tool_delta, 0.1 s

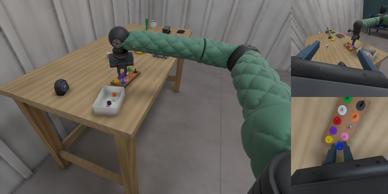R -119 391 690, -6 96 26, 97 0 22, 19. L -523 148 488, 74 7 67, 60 40 -70, 110. Camera 457, 0 62 79, 100 0 0

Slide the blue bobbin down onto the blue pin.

R494498502500499500481 L499499501
